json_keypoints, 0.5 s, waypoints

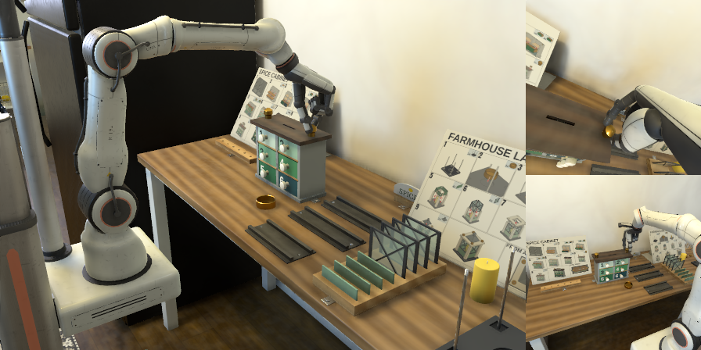R 663 -7 235, 0 0 -100, 97 -25 0, 0, tips 4 52 176, 38 81 177, 9 63 99, -14 59 88, -31 57 80. Base. Camera -218 -1162 694, 48 78 -39, 85 -53 -2
{"arm": {"points": [662.3, -7.1, 355.2, 653.2, -4.2, 235.1, 672.5, -9.2, 235.2], "thumb": [3.5, 52.5, 176.0], "index": [37.9, 81.0, 177.2], "middle": [8.9, 63.3, 99.0], "ring": [-14.0, 58.7, 88.4], "little": [-30.6, 57.5, 79.6]}, "base": [0.0, 0.0, 0.000]}

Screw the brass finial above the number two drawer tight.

{"arm": {"points": [662.1, -7.4, 355.9, 652.9, -4.4, 235.9, 672.3, -9.4, 235.9], "thumb": [22.3, 59.2, 172.8], "index": [27.7, 73.2, 172.9], "middle": [8.9, 63.2, 99.0], "ring": [-14.1, 58.6, 88.5], "little": [-30.4, 57.6, 79.2]}, "base": [-0.1, -0.2, 0.000]}
